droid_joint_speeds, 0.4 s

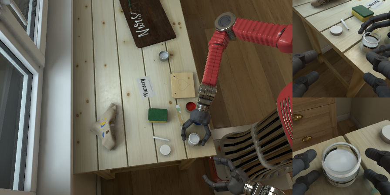R joints 61 49 -86 114 -122 26 -87, 479 -31 29, 32 74 -59, 92 -40 0, 72, tips 19 -44 146, 18 44 147, -18 44 147, -18 -44 147. L joints 2 30 -11 140 -140 67 -95, 444 126 111, 63 -56 -54, -67 -74 -1, 72, tips 19 44 147, 18 -43 146, -18 -44 147, -18 44 147. Torso joints 381. Camera 699 234 1167, -2 -41 -91, -99 12 -3

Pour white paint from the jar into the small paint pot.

[0.00, 0.01, 0.00, 0.00, 0.01, -0.01, -0.01, 0.47, 0.000, 0.009, 0.000, 0.000, -0.010, 0.000, 0.000, -0.011, 0.000, 0.000, 0.010, 0.000, 0.00, 0.00, 0.00, 0.00, 0.00, 0.00, 0.00, 0.43, 0.000, 0.000, 0.000, 0.000, 0.000, 0.000, 0.000, 0.000, 0.000, 0.000, 0.000, 0.000, 0.000]
